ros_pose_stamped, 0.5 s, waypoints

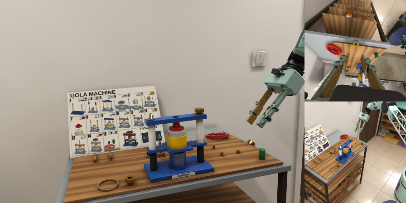R 814 -523 997, 11 65 -75, -98 18 2, 51. Base. Camera 144 268 1270, 90 -41 -18, -42 -90 -6
pose: {position: {x: 0.8137, y: -0.5233, z: 0.9965}, orientation: {x: -0.596, y: 0.721, z: 0.233, w: 0.268}}
gripper: {position: 0.0509}
base: {forward: 0.0000, left: 0.0000, turn_left: 0.000}

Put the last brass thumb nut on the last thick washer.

pose: {position: {x: 0.8176, y: -0.5443, z: 0.9389}, orientation: {x: -0.607, y: 0.695, z: 0.247, w: 0.294}}
base: {forward: 0.0000, left: 0.0001, turn_left: 0.000}
